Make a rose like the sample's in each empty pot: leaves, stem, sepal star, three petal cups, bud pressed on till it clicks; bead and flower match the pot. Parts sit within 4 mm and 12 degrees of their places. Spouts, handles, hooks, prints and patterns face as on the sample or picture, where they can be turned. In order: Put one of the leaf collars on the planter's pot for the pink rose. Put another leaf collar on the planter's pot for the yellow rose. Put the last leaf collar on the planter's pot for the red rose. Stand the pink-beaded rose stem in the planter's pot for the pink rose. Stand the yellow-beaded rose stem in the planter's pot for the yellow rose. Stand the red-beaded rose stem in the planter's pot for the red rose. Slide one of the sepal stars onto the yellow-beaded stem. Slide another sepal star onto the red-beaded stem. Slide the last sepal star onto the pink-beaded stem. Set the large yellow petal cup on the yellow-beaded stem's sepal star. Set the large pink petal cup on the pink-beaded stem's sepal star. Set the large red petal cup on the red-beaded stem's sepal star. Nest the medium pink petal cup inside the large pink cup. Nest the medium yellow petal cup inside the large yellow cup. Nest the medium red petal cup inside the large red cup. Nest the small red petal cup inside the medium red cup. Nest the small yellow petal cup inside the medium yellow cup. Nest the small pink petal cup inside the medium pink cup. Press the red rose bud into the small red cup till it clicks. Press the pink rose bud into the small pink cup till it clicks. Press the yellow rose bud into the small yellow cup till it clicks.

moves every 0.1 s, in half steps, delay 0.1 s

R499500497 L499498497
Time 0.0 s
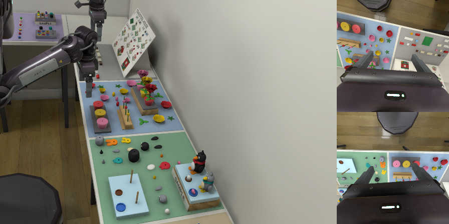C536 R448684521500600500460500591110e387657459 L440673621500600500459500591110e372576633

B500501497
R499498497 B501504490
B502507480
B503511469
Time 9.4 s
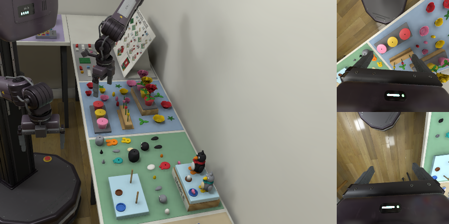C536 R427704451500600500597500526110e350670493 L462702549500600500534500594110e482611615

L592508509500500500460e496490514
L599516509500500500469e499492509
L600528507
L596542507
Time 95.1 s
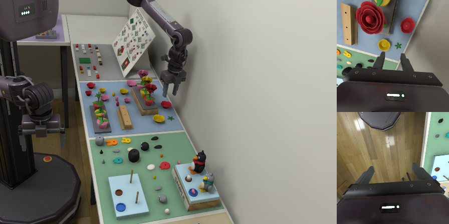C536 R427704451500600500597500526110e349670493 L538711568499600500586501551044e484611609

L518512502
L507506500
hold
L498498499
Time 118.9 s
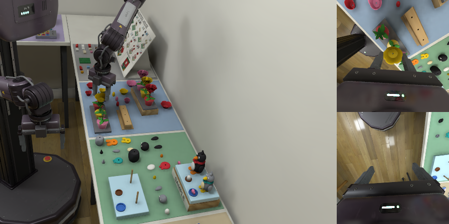C536 R427704451500600500597500526110e349670493 L460713549499600500590501457053e482614612

hold
hold
hold
hold
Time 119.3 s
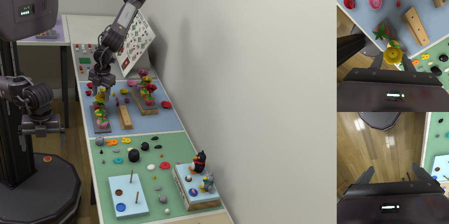C536 R427704451500600500597500526110e349670493 L459714549499600500590501457053e482614612

L498508499
L500518500e503502492
L499518502
L497512501500500500509
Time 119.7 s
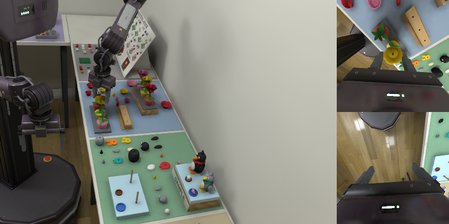C536 R427704451500600500597500526110e349670493 L460716549499600500590501457053e483615612

L497506501
hold
hold
hold
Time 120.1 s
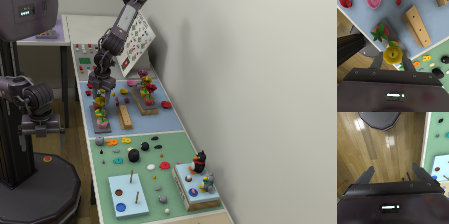C536 R427704451500600500597500526110e349670493 L460717549499600500590501457062e482615611

hold
hold
hold
L500478504
L502458511500498500500
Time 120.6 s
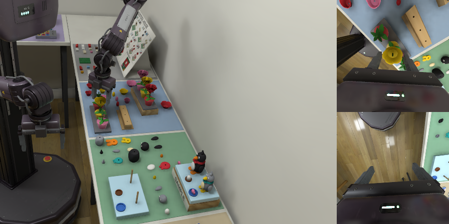C536 R427704451500600500597500526110e349670493 L460717549499600500590501457062e482615611

L510446533500490500500
L519444560501482498500
L524450577500478500500
L528458587500476500500
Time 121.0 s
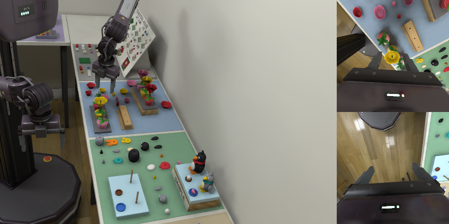C536 R427704451500600500597500526110e349670493 L463705558500600500594500466062e480609622

L530470595500474500500
L533480597500472500500
L534490595500472500500
L532498591501474498500
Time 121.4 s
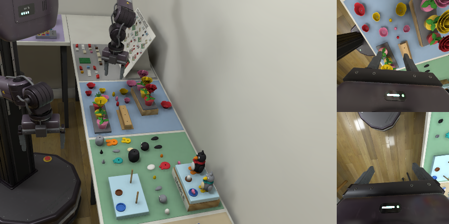C536 R427704452500600500597500526110e350670493 L470700579499600499599500485062e464601644

L530502590503474499500
L530502590500472500500
L532506591500472500500
L531512593500474500500e452488524
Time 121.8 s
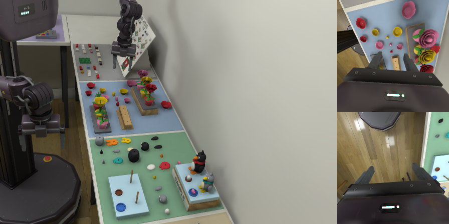C536 R427704451500600500597500526110e350670493 L477700599499600500600501506062e448596655

L530528590500474500500e466494516
L530544586501476498500e487498506
L527560577501478498500e508502498
L521572568500480500500e524508492
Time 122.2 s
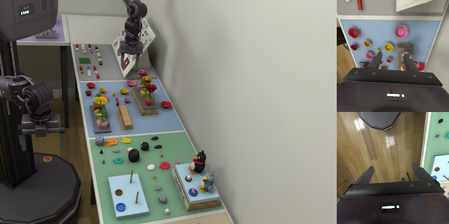C536 R427704451500600500597500526110e350670493 L485708619500600500597501525062e440594659

L516580553500484500500e541514481
L513582539501488498500e548520476
L507570526501492498500
L502554515
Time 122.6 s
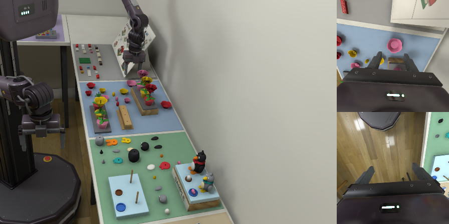C536 R427704451500600500597500526110e350670493 L488726630499600500593501535062e448597655

L498538506501498498500
L499526502
L498514499
L498504499
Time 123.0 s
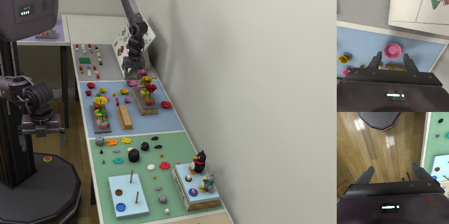C536 R427704451500600500597500526110e350670493 L489734631500600500593500537062e454600651

hold
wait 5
L497512498
L496526500
L496528500
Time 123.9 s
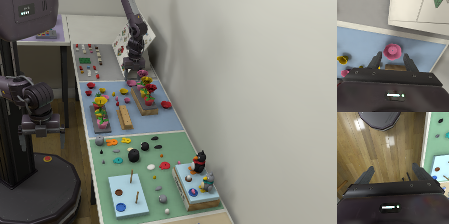C536 R427704451500600500597500526110e350670493 L489736631500600500593500537062e456601650

L498520499
L498510499
hold
hold
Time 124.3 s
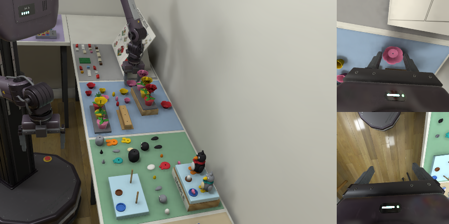C536 R427704451500600500597500526110e350670493 L489741631500600500593500537062e459604648

L496498500500500500497
hold
L498498499
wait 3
L498498499500500500496
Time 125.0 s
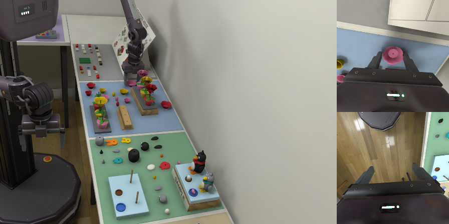C536 R427704451500600500597500526110e350670493 L489741631499600500593500537062e459604648

hold
L497498501500500500497
L497498501
L497498501500500500497
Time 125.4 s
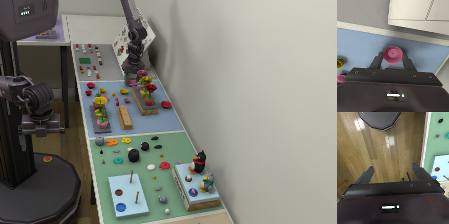C536 R427704451500600500597500526110e350670493 L489741631499600500593501537055e459604648

hold
hold
hold
L498476499
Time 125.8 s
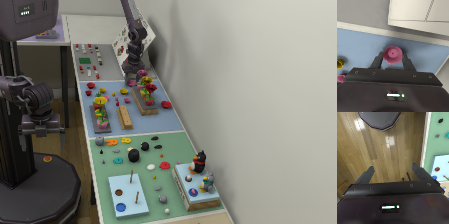C536 R427704451500600500597500526110e350670493 L489741631499600500593501537053e459604648

L497450498
L495426492
L494412484
L493406474
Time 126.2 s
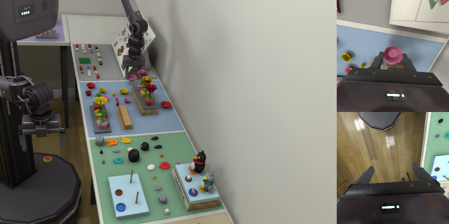C536 R427704451500600500597500526110e350670493 L488729630499600500593501537053e453599652

L490408463500498500500
L487416446
L485428434500498500500
L481444422
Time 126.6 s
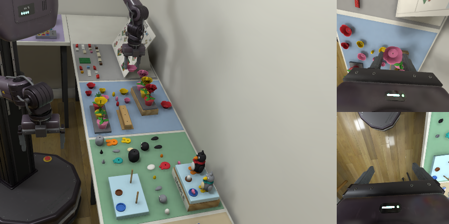C536 R427704451500600500597500526110e350670493 L486710621500600500593500538053e443594658

L479460413500498500500
L478474405
L478484401500498500500
L476492399
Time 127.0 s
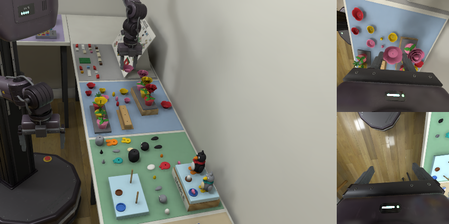C536 R427704451500600500597500526110e350670493 L483702601500600500592500539053e447595656

L476498399499498502500
L476504404499498502500e574524443
L477508407500498500500
L479508406
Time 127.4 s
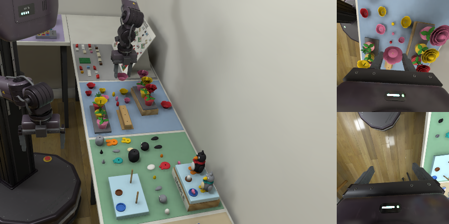C536 R427704451500600500597500526110e350670493 L478703580499600500592501540053e461600646

L477512407500496500500
L476514404
L476514399
L476512399500498500500e549526398
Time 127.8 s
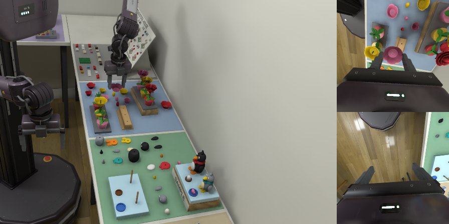C536 R427704451500600500597500526110e350670493 L474706559500600500591500542053e476607629

L477510402e538524396
L477508409500498500500e528520404
L480506420
L484502435498498499500
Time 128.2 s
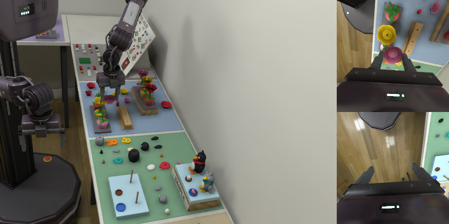C536 R427704451500600500597500526110e349670493 L469708538499600500590500544053e485612607

L486502451
L491500466
L494500480
L495500490
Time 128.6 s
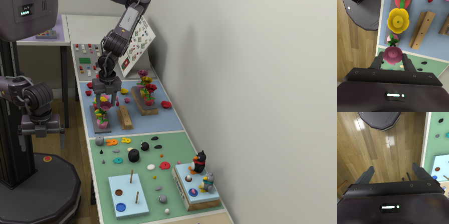C536 R427704451500600500597500526110e349670493 L467709528500600500590500544053e486615595

L498498496
hold
hold
hold
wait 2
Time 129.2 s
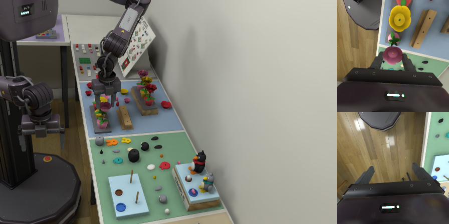C536 R427704451500600500597500526110e349670493 L467709527500600500590500544053e486615594

L498500503
hold
L499500502
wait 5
L490502515
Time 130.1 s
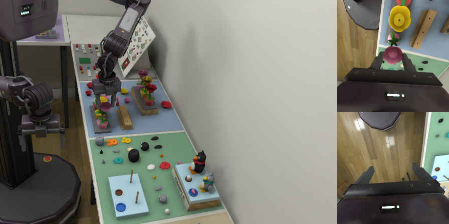C536 R427704451500600500597500526110e349670493 L467709527500600500590500544053e486615594

L484504528
L486506529
L489506521
L494508510
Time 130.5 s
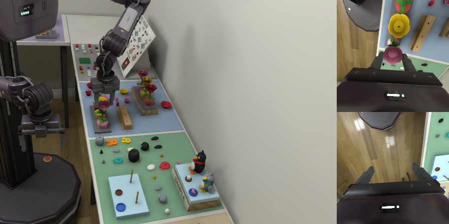C536 R427704451500600500597500526110e349670493 L465710531500600500590500544053e486616598

L498510503
L498510499
L498508499
L497508501
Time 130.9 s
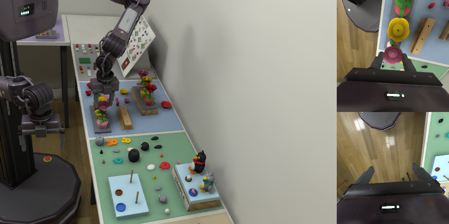C536 R427704451500600500597500526110e349670493 L465712533500600500590500544053e485617598

L497508501
hold
L499500502
hold
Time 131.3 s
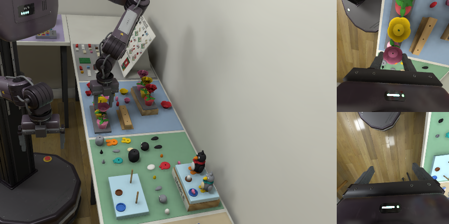C536 R427704451500600500597500526110e349670493 L465714533500600500590500544053e485618598

hold
hold
L497508501
L498516499
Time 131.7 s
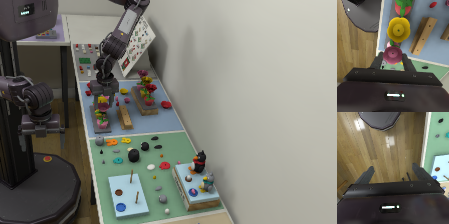C536 R427704451500600500597500526110e349670493 L465714533500600500590500544053e485617598

L498518499
L497512501500500500508
L497506501
hold
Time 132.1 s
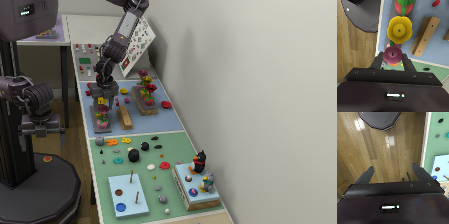C536 R427704451500600500597500526110e349670493 L465717533500600500590500544053e484619598

hold
hold
hold
hold
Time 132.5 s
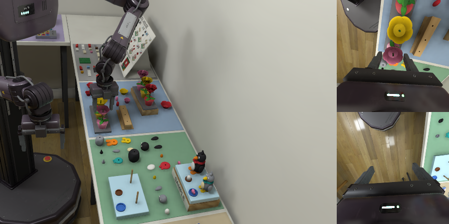C536 R427704451500600500597500526110e349670493 L465718533500600500590500544061e484619598

hold
L502478504500498500500e505484503
L508456510
L527442524500492500500
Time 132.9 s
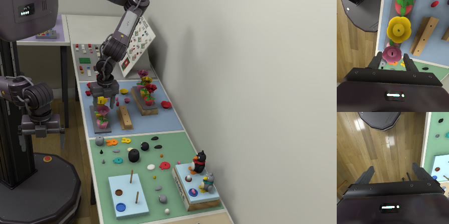C536 R427704451500600500597500526110e349670493 L465714533500600500589500545061e485618598

L547440542500486500500
L563444554500484500500
L570450561500482500500
L576460563500480500500
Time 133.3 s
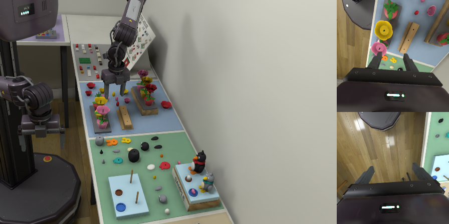C536 R427704451500600500597500526110e349670493 L477702542500600499584500554061e484610610

L581472566502480501500e482470555
L579484565502480501500
L576490563500480500500
L574490562501478498500
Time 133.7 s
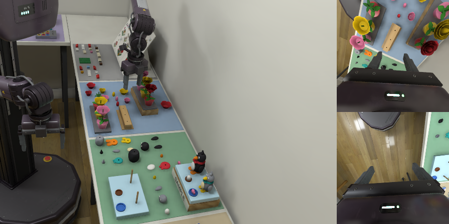C536 R427704451500600500597500526110e349670493 L494697557499600500575501566061e480604623

L576490563501478498500
L578494564500480500500
L579500565500480500500
L579516565501480498500
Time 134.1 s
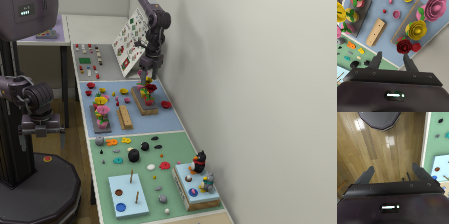C536 R427704451500600500597500526110e349670493 L512696571499600499563501577061e476602630

L576532563501480498500e508504488
L570550557501482498500
L563562550501482498500
L548576540501486498500
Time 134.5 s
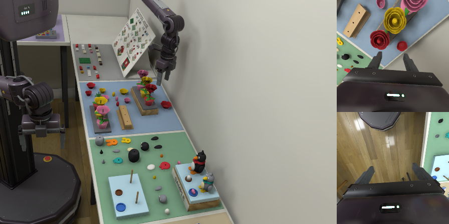C536 R427704451500600500597500526110e349670493 L529705585499600500551501586061e477604628

L536582530499488497500
L522574521
L513558513500496500500
L504542505
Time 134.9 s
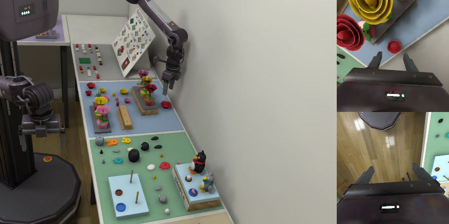C536 R427704451500600500597500526110e349670493 L536721591499600500545501589061e480611621

L499530502501500498500
L498514499
L497504501
hold
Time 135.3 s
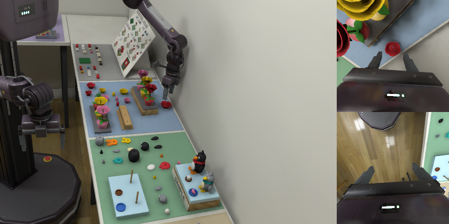C536 R427704451500600500597500526110e349670493 L537727592500600500544500590061e480616616

L497498498
hold
hold
hold
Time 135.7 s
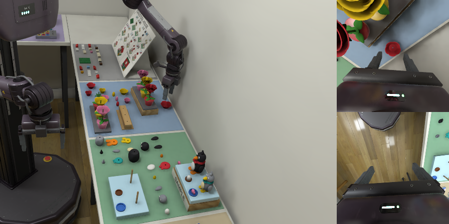C536 R427704451500600500597500526110e349670493 L537727592500600500544500590061e480616616

hold
hold
L496496500
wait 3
R497504501 L497502498
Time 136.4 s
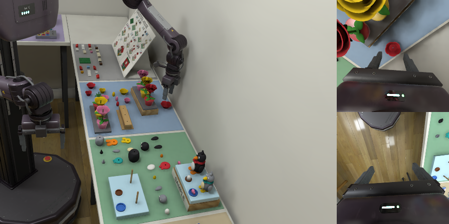C536 R427704451500600500597500526110e349670493 L537727592500600500544500590061e480616617

R497516501e504518498 L497514498e504514493
R498530499e505536496 L497528501e503530495
R498536499e505540496 L497532501e502538497
R498526499e504530498 L497526501e502530497
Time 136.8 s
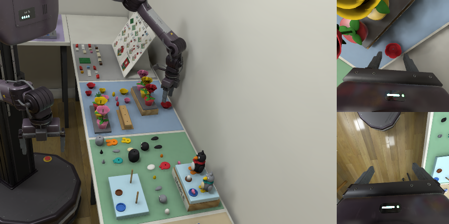C536 R427709451500600500597500526110e349674493 L537732592500600500544500590061e481619616

R496512500e504514498
Re504504498
hold
hold
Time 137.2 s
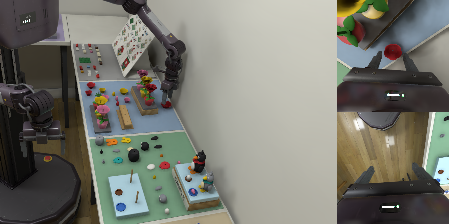C536 R427711451500600500597500526110e349678493 L537735592500600500544500590061e481622617

R498500499
hold
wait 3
L498514499
L498528499
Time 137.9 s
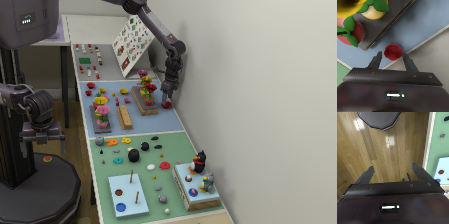C536 R427711451500600500597500526110e349678493 L537735592500600500544500590061e481622616

L498528499
L498518499
L496510500
hold
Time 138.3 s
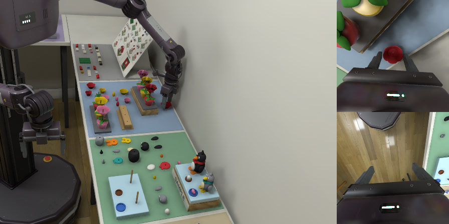C536 R427711451500600500597500526110e349678493 L537740591500600500544500590061e481626613

hold
L498496499500500500497
hold
hold
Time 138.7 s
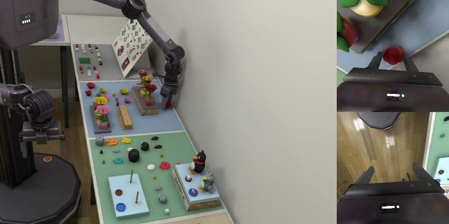C536 R427711451500600500597500526110e349678493 L537741591500600500544500590061e481626612

L497496501500500500497
hold
L497498501500500500497
L496498500
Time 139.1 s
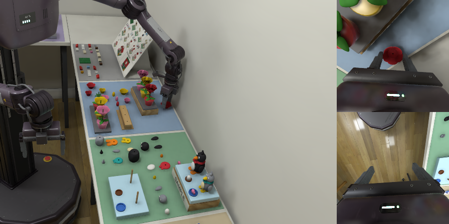C536 R427711451500600500597500526110e349678493 L537741591499600500544501590054e481626612

hold
hold
hold
R497494501 L497492501
R497482501e504482498 L497480501e500484496
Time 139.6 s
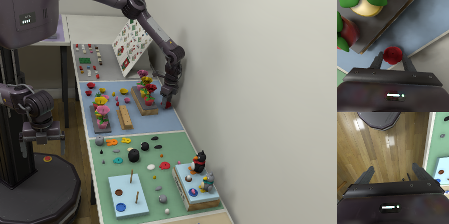C536 R427711451500600500597500526110e349678493 L537741591499600500545501590053e481626612

R498468499e504466498 L498466499e502468494
R497464498e504460498 L497462498e501464491
R496472500e504470498 L496470500e500474493
Re504484498 Le503490492
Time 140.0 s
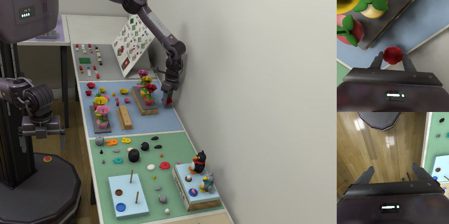C536 R427705451500600500597500526110e349672493 L537734591499600500545501590053e481620613

L497496498
hold
R498498499
L497496501
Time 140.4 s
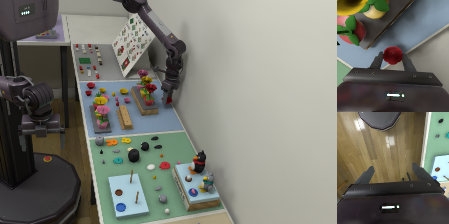C536 R427704451500600500597500526110e349670493 L537734591499600500545501590053e481619612

L497492501
L497476501
L496454500
L496428500
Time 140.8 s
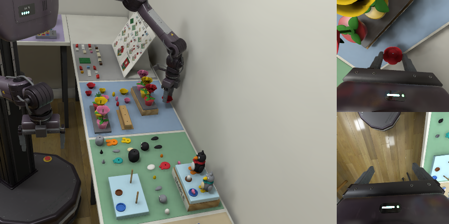C536 R427704451500600500597500526110e349670493 L537730591499600500545501590053e481618613

L498408499
L498402499
L496404500
L494416498500500500500
